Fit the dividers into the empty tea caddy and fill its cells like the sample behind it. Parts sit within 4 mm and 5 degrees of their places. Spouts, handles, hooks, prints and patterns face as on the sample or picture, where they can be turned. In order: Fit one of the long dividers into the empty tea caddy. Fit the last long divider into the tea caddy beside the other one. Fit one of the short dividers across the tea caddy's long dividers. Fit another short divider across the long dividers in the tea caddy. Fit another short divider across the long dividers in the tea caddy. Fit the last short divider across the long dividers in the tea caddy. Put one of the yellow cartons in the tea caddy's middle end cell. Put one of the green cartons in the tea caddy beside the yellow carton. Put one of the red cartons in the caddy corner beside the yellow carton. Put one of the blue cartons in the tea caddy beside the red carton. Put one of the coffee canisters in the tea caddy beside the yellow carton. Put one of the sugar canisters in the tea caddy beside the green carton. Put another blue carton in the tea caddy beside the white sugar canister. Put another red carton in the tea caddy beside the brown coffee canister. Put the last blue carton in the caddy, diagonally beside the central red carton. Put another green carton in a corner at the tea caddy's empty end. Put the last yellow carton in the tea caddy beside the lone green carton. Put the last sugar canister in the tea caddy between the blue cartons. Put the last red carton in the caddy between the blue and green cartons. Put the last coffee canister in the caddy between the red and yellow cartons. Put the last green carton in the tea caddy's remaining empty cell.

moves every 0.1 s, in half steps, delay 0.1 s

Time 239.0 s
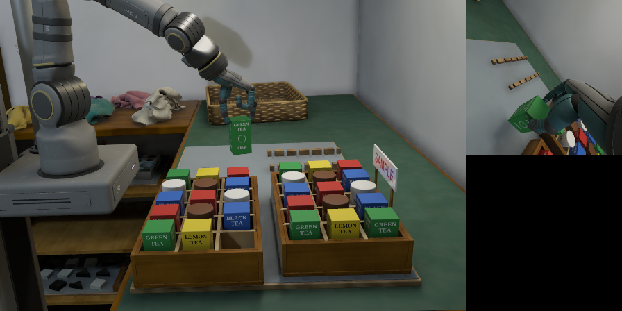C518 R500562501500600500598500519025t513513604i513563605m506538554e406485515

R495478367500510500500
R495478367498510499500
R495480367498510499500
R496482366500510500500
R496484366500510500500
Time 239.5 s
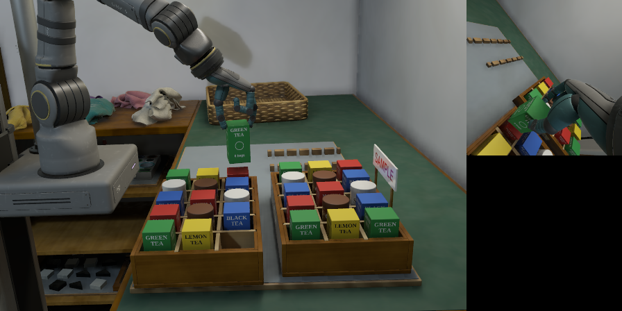C518 R499558472500600500599500511025t513513604i513563605m506538554e412487508

R496488366500510500500
R496490366498510499500
R496492366498510499500
R496496366498508499500
R495504367500508500500
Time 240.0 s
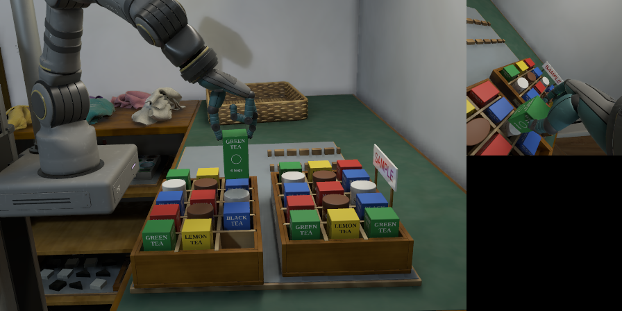C518 R497555443500600500600500504025t513513604i513563605m506538554e421491496

R496514370500510500500
R497532385
R498554411498506499500
R500562444498504499500
R500558472
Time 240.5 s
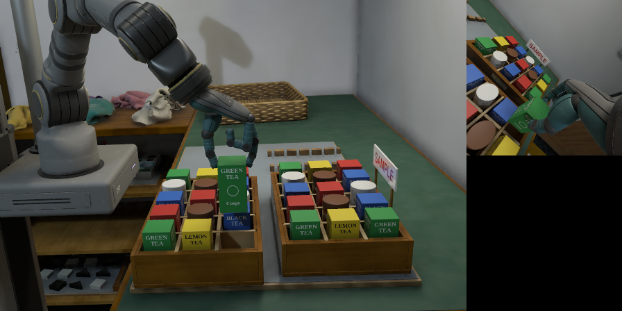C518 R496560417500600501600500498025t513513604i513563605m506538554e428503480

R502540490
hold
hold
hold
R499500502
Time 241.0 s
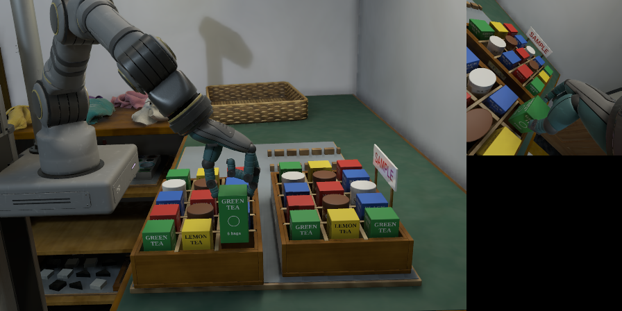C518 R496568413500600500600500497025t513513604i513563605m506538554e429507477

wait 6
R501498503
hold
hold
hold
R503510499
R504520500499500502500
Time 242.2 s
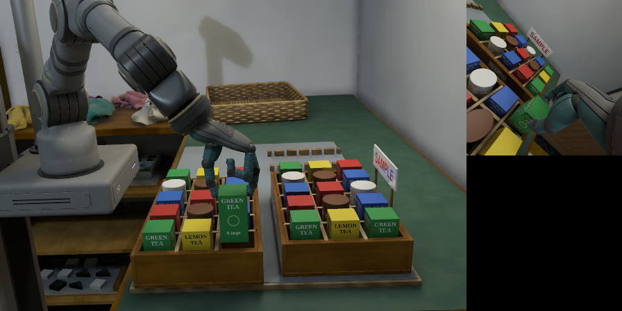C518 R496568414500600500600500497025t513513604i513563605m506538554e429506477

R504536500
R504548501
R502554501
R502552501
R502542501
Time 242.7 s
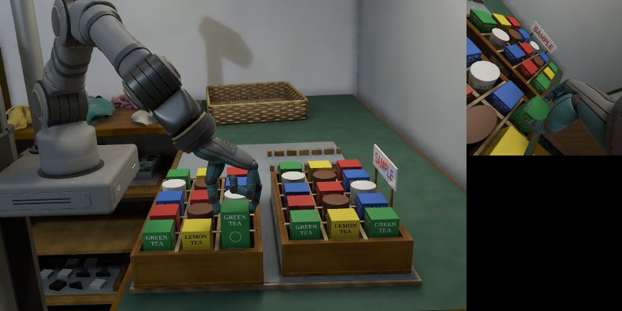C518 R496575414499600500600501497025t513513604i513563605m506538554e430508476

R500530500t500505499i501494499
R500516500t500502500i500498500
Rt500499500i500501500
Rt500499500i500502500
Rt500498500i500502500
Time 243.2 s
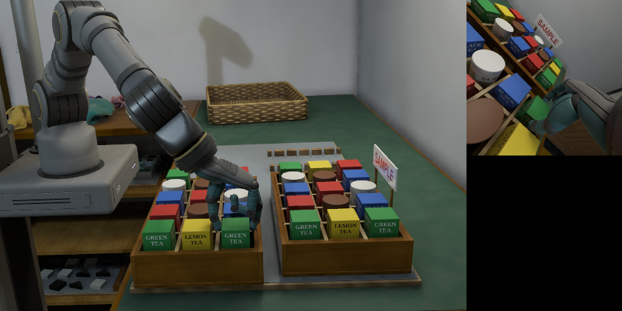C518 R496582414499600500600501497026t513512604i513563605m506538554e431510474

Rt500498500i500503500
Rt500496500i500504500
Rt500497500
Rt500499500i500503500m500499504
Rt500501500
Rm500500505
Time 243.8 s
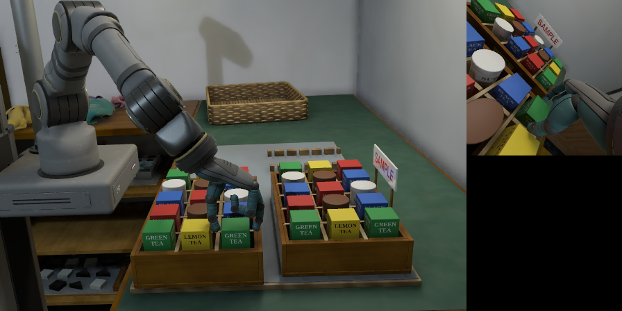C518 R496582414499600500600501497032t513508604i513568605m506537555e431510474

Rm500500504
hold
Rm500500502
Rm500500502
hold
R500498500
R500488500
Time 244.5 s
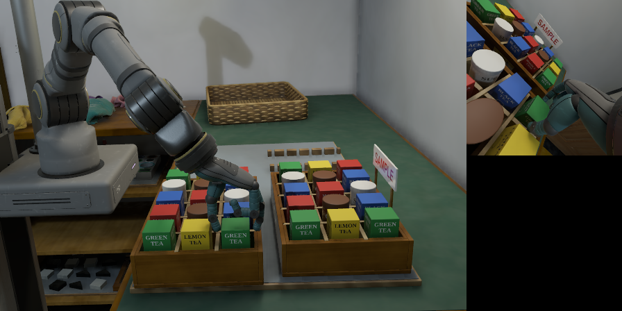C518 R496582414499600500600501497031t513509604i513569605m506537562e431510474

R500472500t500497500i500503500
R499442502t500492500i500508500
R497414501t500488500i500512500
R489394502
R476386501
